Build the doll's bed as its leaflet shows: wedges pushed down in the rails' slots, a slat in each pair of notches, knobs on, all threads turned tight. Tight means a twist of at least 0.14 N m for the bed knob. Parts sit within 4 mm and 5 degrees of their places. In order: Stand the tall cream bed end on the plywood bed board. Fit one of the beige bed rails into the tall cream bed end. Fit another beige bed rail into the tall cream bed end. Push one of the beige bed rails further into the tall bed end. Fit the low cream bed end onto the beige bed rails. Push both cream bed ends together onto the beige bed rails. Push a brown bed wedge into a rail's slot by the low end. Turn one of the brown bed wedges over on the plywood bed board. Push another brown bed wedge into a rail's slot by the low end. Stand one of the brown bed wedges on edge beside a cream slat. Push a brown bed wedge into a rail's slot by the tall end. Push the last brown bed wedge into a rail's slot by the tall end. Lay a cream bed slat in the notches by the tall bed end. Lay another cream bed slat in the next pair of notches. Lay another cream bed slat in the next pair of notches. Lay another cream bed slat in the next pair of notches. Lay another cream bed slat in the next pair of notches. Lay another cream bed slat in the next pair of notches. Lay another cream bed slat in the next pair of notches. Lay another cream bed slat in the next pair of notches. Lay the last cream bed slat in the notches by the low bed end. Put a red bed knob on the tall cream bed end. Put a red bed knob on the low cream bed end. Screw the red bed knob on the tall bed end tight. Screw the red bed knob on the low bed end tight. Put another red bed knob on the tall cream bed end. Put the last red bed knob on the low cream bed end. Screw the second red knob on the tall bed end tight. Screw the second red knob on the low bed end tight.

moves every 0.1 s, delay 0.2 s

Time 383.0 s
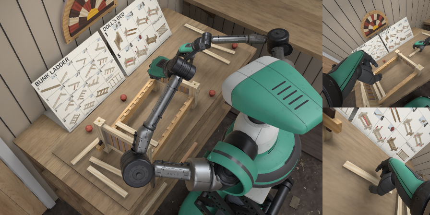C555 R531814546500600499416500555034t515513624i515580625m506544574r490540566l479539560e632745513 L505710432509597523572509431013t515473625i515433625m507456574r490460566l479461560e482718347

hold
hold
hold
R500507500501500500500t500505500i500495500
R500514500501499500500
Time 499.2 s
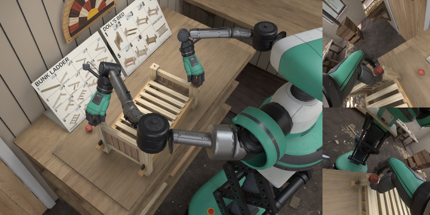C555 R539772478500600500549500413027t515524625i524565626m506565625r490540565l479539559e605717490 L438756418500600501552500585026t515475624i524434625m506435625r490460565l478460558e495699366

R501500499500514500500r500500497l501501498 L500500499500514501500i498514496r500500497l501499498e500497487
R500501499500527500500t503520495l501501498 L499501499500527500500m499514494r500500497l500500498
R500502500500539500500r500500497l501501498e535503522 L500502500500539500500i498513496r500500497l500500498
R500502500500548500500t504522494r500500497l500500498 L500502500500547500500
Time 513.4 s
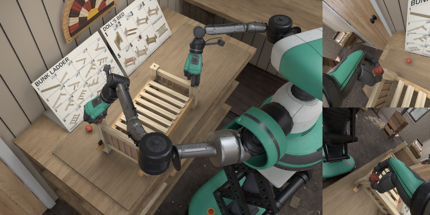C555 R539772478500600501474501403024t514525624i525563626m506565625r490540559l479540553e624716502 L438756418500600500597500526025t515476624i524436625m506436625r491459559l479460553e497698346

R499502500500546500500 L499503500501546500500
R499502500499541500500r500501499l500501499 L499503500501541500500
R499502500499538500500 L500503500500538500500
R500503500500536500500e506493501 L500503499500537499500
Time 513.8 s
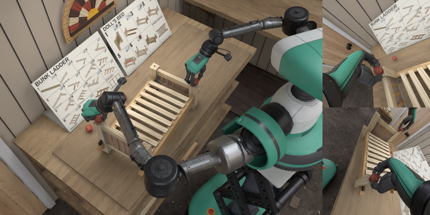C555 R539773478500600500416501445024t514525624i524564626m506565624r490541557l478541551e639710507 L438756418499600500589501455024t515475624i524436625m506436625r490458557l478459552e501703332

R500503500501536500500e501506500 L499503499500536499500e499498504
R500503501501538499500 L500503499500538500500
R499503501500541499500 L500503499500541500500
R499503501500545499500 L499503499500544499500
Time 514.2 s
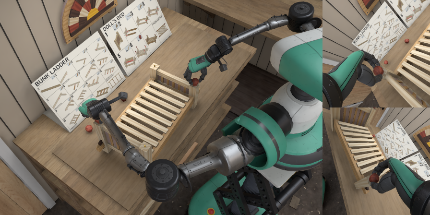C555 R539773478500600500400500497024t513526624i524564626m505565625r490542556l478542551e642707507 L438756418499600500553500415024t515476624i524437625m506436625r490458556l478459552e502704331

R499503501501548499500 L499503499500548499500e487498539
R500503501501548499500 L499503499500549500500
R500503501501544499500e463505488 L499503499500544500500
R500503501501539498500 L499503499500538499500
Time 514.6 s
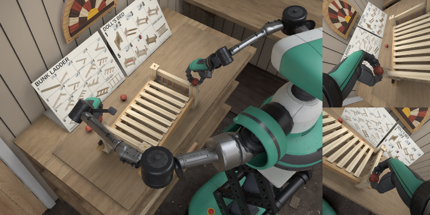C555 R539772479499600499419500558024t514525624i524564626m505565625r490542556l478542551e634710506 L438757418499600500491500400024t516475624i524436625m506436625r490458556l478459552e497703343

R500502501501531498500 L499503499499530499500t500476493r500499499l500499499
R500502500500517499500 L500503500499517500500
R500502500500505499500
hold
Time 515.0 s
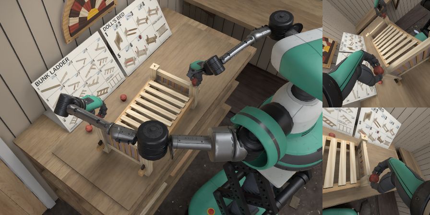C555 R539772479499600500463500593024t514525624i524564626m505565625r490542556l478542551e621712501 L438757418499600501439500421024t516475624i524436625m506436625r490458556l478459551e494705366

hold
R499502501501496499500t503517496i499489497m500493498 L498501499500496499500t500485496i499508498m499507497
R498501501501490499500t501503500i500498500m500499500 L498500499500490499500t500497500i500501500m500501500
R498501501500478499500t500499500i500501500m500501500 L498500499500477499500t500501500i500499500m500499500e500491460
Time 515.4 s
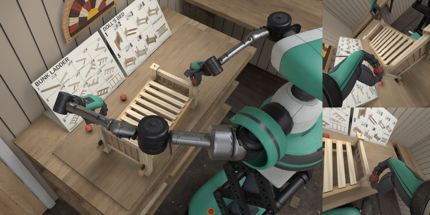C555 R539772479499600500467500594024t514526624i524564626m505565625r490542556l478542551e620713500 L438757418499600500435500424024t516476624i524436625m506436625r490457556l478458551e494705368

R498501500500466499500t500499500i499502500m500502500 L498500499500465499500t501502500i499499500
R499500500500456500500t500499500i499503500m500502500e534492512 L499500499500456499500t500502500i499499500m500498500
R501500500501451500500t499499499i500503500m500503500 L499500499500451500500t500503500i499499500m500498500
R502499501501452501500t499495499i500510499m500507500r500499502l500499502 L500499499501451500500t500504500i500494499m500493499r500502502l500502502
